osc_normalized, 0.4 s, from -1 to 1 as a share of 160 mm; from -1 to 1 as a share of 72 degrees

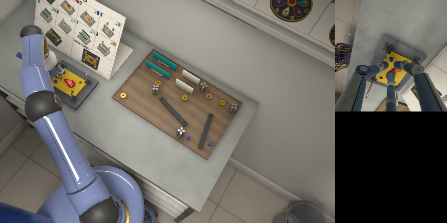R 398 515 932, -1 -2 -100, 100 -8 -1, 16, tips 0 -16 146, 14 7 146, -14 8 147. Base. Camera 46 -154 2079, 38 15 -91, 52 -85 7

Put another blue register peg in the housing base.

[0.000, 0.000, 0.333, 0.017, -0.008, 0.000, 0.76, 0.000, 0.000, 0.000, 0.006, -0.002, 0.000, 0.000, 0.000, 0.000, 0.000, 0.000, 0.000]
